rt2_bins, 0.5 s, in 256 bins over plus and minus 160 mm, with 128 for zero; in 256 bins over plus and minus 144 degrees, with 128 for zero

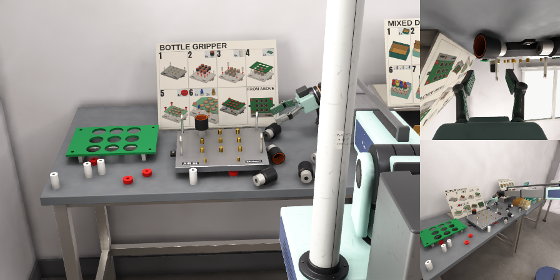R 860 126 81, -6 90 -42, -100 -7 0, 63. Camera -847 385 923, 88 -2 -48, -4 -100 -3

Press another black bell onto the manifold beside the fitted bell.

0 128 128 126 128 128 128 87
